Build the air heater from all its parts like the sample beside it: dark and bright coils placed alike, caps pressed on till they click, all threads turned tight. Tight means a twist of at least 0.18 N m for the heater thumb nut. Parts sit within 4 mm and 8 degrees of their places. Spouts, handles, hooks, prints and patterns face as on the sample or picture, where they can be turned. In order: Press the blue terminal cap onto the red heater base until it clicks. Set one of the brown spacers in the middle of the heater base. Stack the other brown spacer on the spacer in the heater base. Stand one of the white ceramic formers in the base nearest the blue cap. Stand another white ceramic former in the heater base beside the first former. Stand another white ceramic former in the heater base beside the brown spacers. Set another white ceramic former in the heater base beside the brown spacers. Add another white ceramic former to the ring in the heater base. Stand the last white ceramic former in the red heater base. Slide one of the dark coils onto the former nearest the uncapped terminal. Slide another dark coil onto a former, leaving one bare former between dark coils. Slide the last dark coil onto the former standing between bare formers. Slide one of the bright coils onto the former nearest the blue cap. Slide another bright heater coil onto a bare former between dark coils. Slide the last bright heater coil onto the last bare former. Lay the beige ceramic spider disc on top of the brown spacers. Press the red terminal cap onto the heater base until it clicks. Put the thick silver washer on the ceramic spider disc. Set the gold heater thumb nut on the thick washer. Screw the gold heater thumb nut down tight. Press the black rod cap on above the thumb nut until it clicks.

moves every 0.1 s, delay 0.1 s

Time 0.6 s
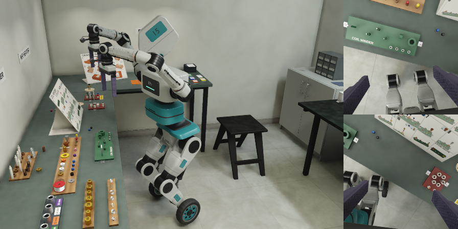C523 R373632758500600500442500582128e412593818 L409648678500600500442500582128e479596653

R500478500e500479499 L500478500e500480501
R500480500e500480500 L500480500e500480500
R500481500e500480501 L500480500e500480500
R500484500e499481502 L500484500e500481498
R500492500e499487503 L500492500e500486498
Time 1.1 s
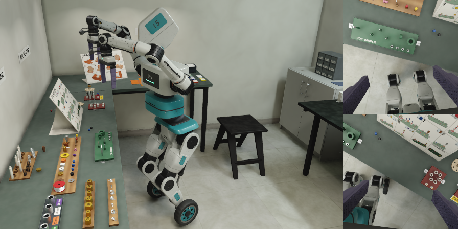C523 R374620758500600500442500582128e412581817 L409636678500600500442500582128e478584653

hold
hold
R500499500
hold
hold
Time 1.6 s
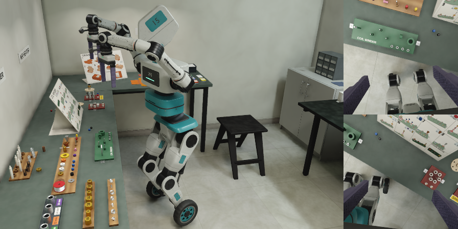C523 R373619758500600500442500582128e412578818 L409635678500600500442500582128e479581653

L502500496
L505500490
L512499480
L518499470
L523500461
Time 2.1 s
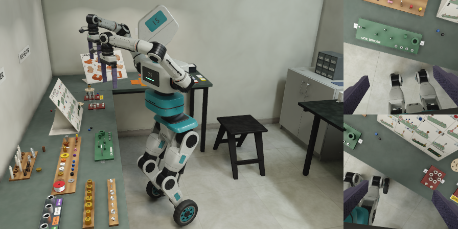C523 R373619758500600500442500582128e412578818 L413635671500600500442500582128e482581649

L525500456e529502475
L526500455e530503477
L527499456e529506478
L527500455e528508479
L526500455e527509482
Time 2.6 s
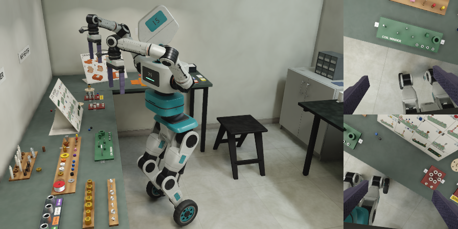C523 R374619758500600500442500582128e412578818 L427635647500600500442499582128e498583635

L526500455e525509484
L526499455e524510486
L526500455e523510487
L526500455e521510489
L526500455e519510491
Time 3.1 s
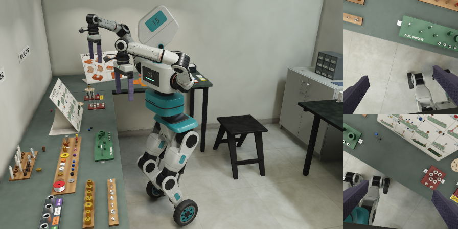C523 R374619758500600500442500582128e412578818 L441635622500600500442499582128e512589626

L526500455e516510492
L524500457e513509493
L522500461e510507495
L517500470
L511500481
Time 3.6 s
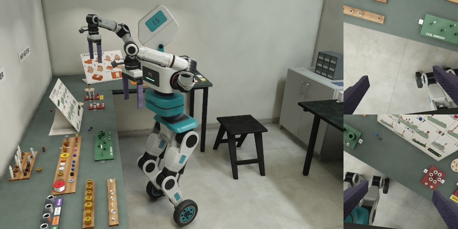C523 R374619758500600500442500582128e412578818 L455635599500600501442499582128e521594621

L505500491
hold
hold
L500500500
hold
hold
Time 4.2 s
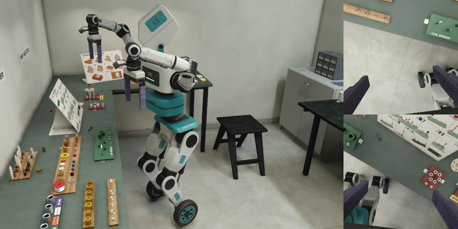C523 R374619758500600500442500582128e412578818 L457635595500600500442500582128e522595621

hold
R500499502499501500500
R499497505498502501500
R499496507497502501500
R499495508496502501500
R499494510496503501500
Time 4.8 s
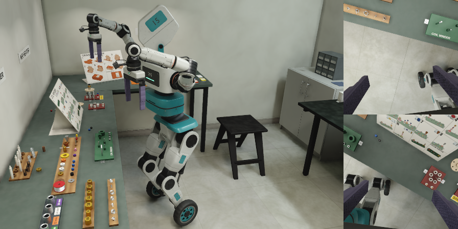C523 R373618760499600497444502583128e412579820 L457635595500600500442500582128e522595621

R499493512495504501500e508504515
R499493514494505501500e510506517
R499492515493505502500e509509519
R499493515492504502500e508512521
R500493516491504501500e508514522
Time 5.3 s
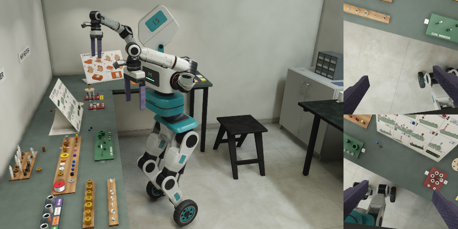C523 R373614767496599486451510586128e416582829 L457635595500600500442500582128e522595621

R500493517490505501500e508517522
R501494516489505501500e507520523
R501495515489504501500e506522522
R501496514488503501500e505524521
R502497512488503500500e503526519
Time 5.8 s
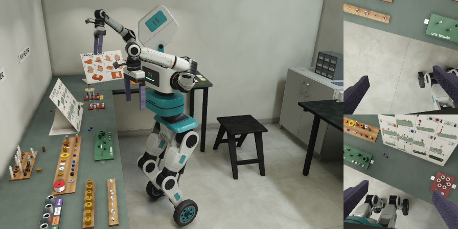C523 R373611776491594467457527586128e420593842 L457635595500600500442500582128e522595621

R502497510487502500500e500528517
R502498508487500500500e498530515
R503498505487499500500e496531512
R503498501487498500500e493531509
R503497496487497500500
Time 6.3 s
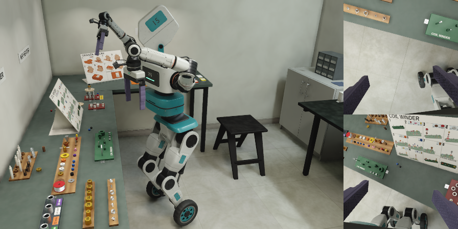C523 R374609781490582444459548577128e420610851 L457635595500600500442500582128e522595621

R504495493487496500500e486531501
R505494490487495501500e485529498
R507492486488493501500e482526494
R509491482489492501500e478522491
R509491479490491501500e478519486
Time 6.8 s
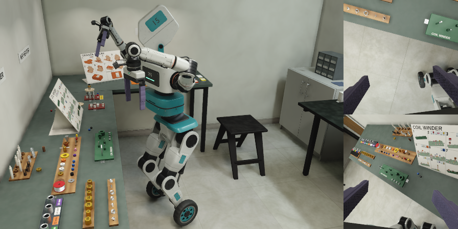C523 R377605775496563423451566557128e409629850 L457635595500600500442500582128e522595621

R508492476493490502500e476515482
R506496472496491500500e473510478 Le501498500
R503503467499491498500e473505475 Le500499501
R498512464504492497500e475500475 Le500501501
R494519464507494496500e480495476
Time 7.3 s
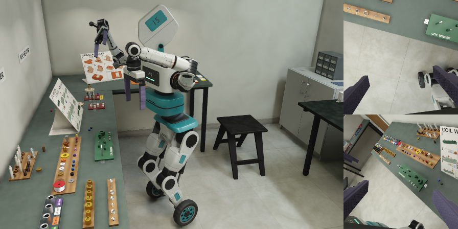C523 R380604762509556418443571542128e397634841 L457635595500600500442500582128e522595621

R492524467509496497500e483494478
R492527470511497497500e486492480
R493529471512498497500e488492482
R495530473513498498500e490490483
R496530477513498500500e491488483
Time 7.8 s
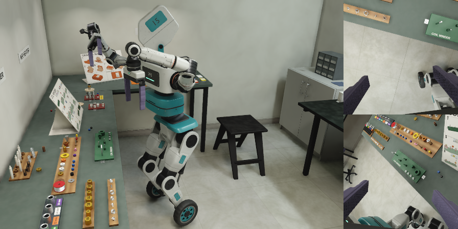C523 R377617743520570431444566551128e387630828 L457635595500600500442500582128e522595621

R495528480513499501500e492488483 L500500500
R496528482514500501500e493486483
R496527485514500502500e494485483
R495525489513500503500e496486486
R494524492512500503500e497486487
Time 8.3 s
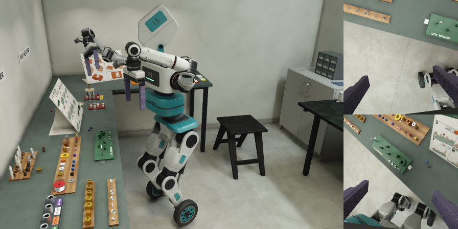C523 R374633732520586453442549565128e383623818 L457634595500600500442500582128e522595621

R494522495512501504500e498486487
R494520497512501504500e499486488
R493518500512501505500e500486489
R492516502511501505500e500486489
R492514503510502504500e501487491
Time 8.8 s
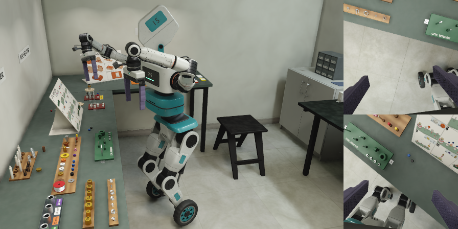C523 R371645730513596474440528575128e382615811 L457635595500600500442500582128e522595621

R492512504509502504500e501488492
R492511505508501504500e502489493
R492509505507501504500e502490494
R493506505507502504500e502491495
R494505505506502503500e502492495
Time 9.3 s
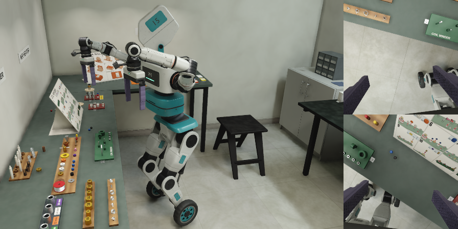C523 R366652732505599491441510580128e383608807 L457635595500600500442500582128e522595621

R495504504504501503500e502494497
R495503504503501502500e501496498
R497502503503501502500e500497498
R498501502
hold
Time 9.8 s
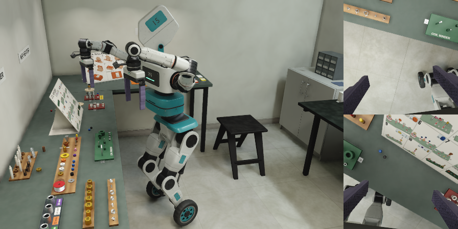C523 R364654734500600499443501582128e383605805 L457634595500600500442500582128e522595621

hold
hold
B505500497
B517500491
B532500483
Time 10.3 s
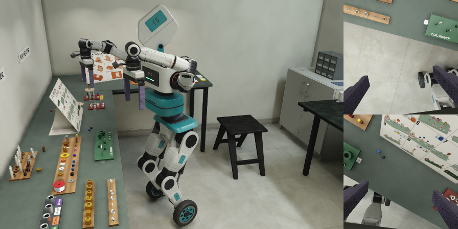C523 R362653735499600500444500583128e382605804 L453634594500600500443500582128e518595619

B544499476
B553498471
R499501501 B557498469
L499500501 B555499469
L499500500 B550499472
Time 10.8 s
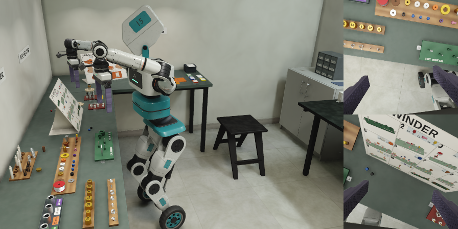C523 R339654734500600500452500588128e368605802 L417635585500600500452500587128e488595606

B541499478
B528499485
R502499500 L503499501 B513500492
hold
L503499500
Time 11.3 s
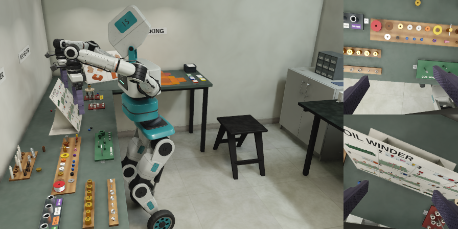C523 R325654735500600500458500591128e357605801 L393635582501600500457500590128e461595596

hold
hold
hold
hold
R504504497500499500460
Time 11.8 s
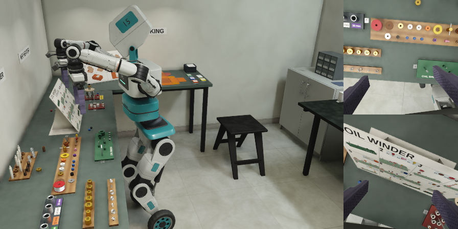C523 R326654735500600500457500591128e357605801 L394635582500600500457500590128e462595596

R508509494500498500460
R515516489500497500460
R521522483500495500500
R526528479500494500500
R528531477500494500460
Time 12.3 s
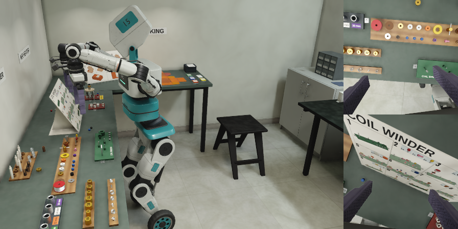C523 R333662729499600500452500588102e356607800 L394635582500600500457500590128e462595596

R530532477500493499460e493505488
R530532477499493499460e494502486
R530532477499493500477e493504482
R530532477500493500500e491506478
R530532477500493499500e491507475
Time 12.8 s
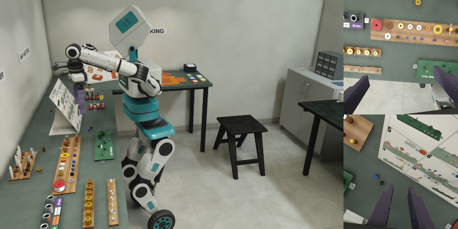C523 R350680716499600500441499581029e352609792 L394635582500600500457500590128e462595596

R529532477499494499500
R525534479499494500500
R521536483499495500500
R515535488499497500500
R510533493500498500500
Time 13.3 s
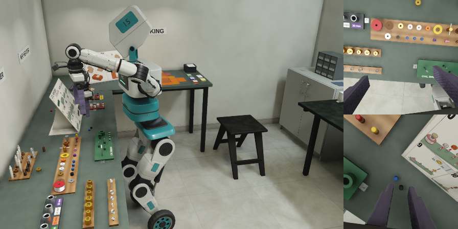C523 R364702705500600500432500573029e347617775 L394635582500600500457500590128e462595596

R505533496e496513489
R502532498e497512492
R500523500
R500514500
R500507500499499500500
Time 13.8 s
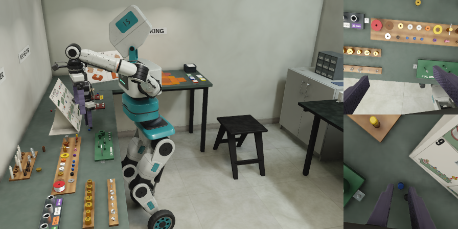C523 R366715704500600500431499573029e345622771 L394635582500600500457500590128e462595596

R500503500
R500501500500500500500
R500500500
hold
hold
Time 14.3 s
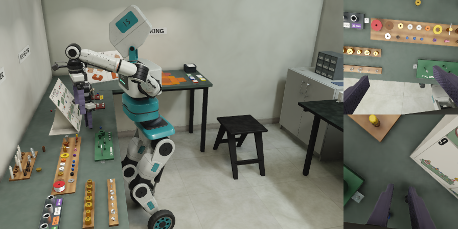C523 R366717703500600500431500572029e345624771 L394635582500600500457500590128e462595596

R500494500
R500487500
R500477501
R502468501500502500500
R508465504500506500500
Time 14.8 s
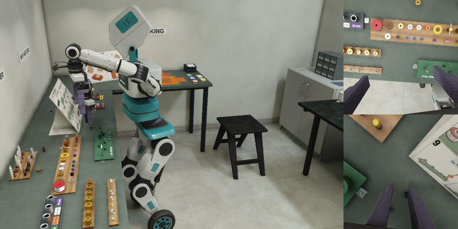C523 R366707704500600500432500573029e346619773 L394635582500600500457500590128e462595596

R515468508500510500500
R520480511500514499500
R522493512501516499500e503489503
R523502512501517500500
R523509511500516500500
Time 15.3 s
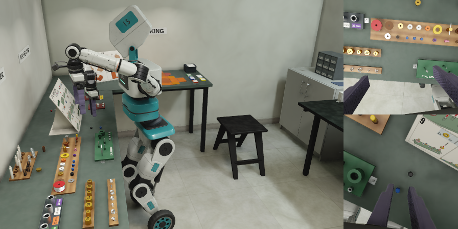C523 R375698709500600500451500587029e348613776 L394634582500600500457500590128e462595596

R518519509500512499500
R511528506500508499500
R506532503500505500500
R503531501e496514490
R501523500
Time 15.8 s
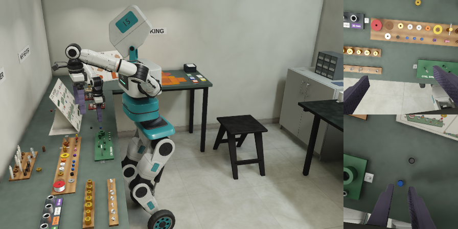C523 R383711712500600500467500594029e346617773 L394635582500600500457500590128e462595596

R499514500
R500507500
R500503500
hold
hold
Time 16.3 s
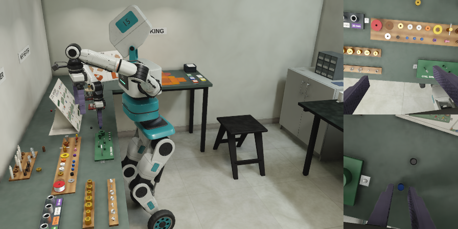C523 R383717712500600500467500594029e345621771 L394635582500600500457500590128e462595596

R500502500
R499505500
R499510500
R499513499
R500511499
R500507500
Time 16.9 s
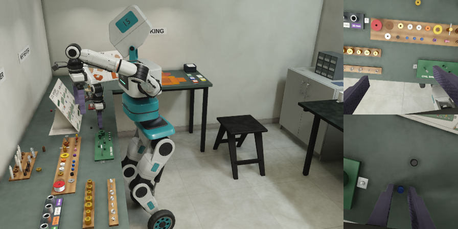C523 R382721712500600500467500594029e345623770 L394635582500600500457500590128e462595596

R500505501
R499503500
hold
R500500500
R501500500500500500471
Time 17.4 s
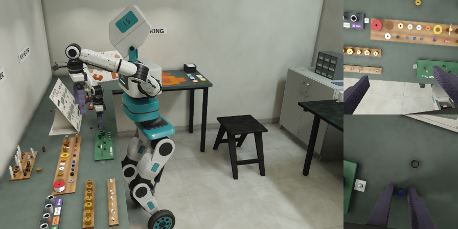C523 R382723712500600500467500594029e345625770 L394635582500600500457500590128e462595596

hold
R500500500
hold
hold
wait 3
R500493500
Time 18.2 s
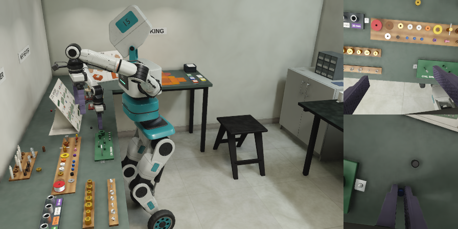C523 R382723712500600500467500594013e345625769 L394635582500600500457500590128e462595596

R500485500
R500472500
R500461501
R497456506501501500500e507473518
R493457513501502499500e509475527
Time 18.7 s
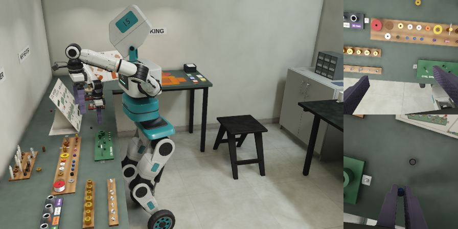C523 R382711712500600499467500594013e346618773 L394635582500600500457500590128e462595596

R486466525500503499500e511485544
R478477537500505500500
R474487544501506500500
R473493547501507500500
R474496548501507500500
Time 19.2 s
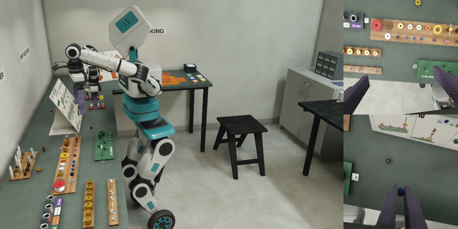C523 R373695728500600499474501596013e353613799 L394635582500600500457500590128e462595596

R475496549501507501500
R478495550502507501500
R481495552502507500500
R486495553501507500500
R490495554501507501500
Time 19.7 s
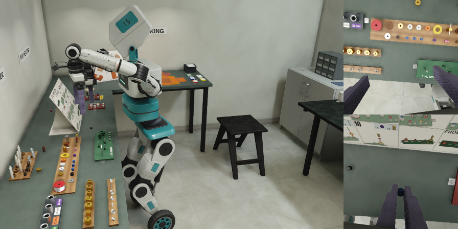C523 R361692755501600499487501599013e372626830 L394635582500600500457500590128e462595596

R495495555502507501500
R500496555502507500500e547535521
R504496555501507500500e548534514
R507496554501507500500e549524511
R510496554502507500500e550511509
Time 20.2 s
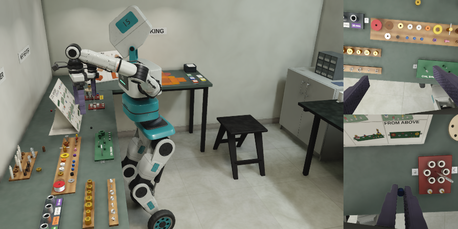C523 R359689785500600498500502600013e400646844 L394635582500600500457500590128e462595596

R511496555502506499500e548502506
R510495552502506499500e544493504
R508497546502506500500e539485502
R505502530e528485501
R502507514501502500500e515490500
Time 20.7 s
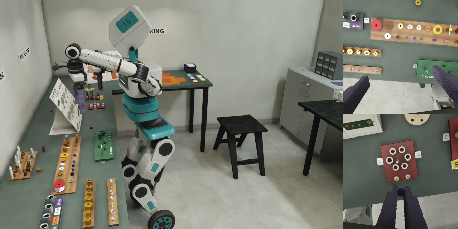C523 R365687812500600499512501599013e426646847 L394635582500600500457500590128e462595596

R500507505501501500500e507493500
Re503493500
hold
R500500500
hold
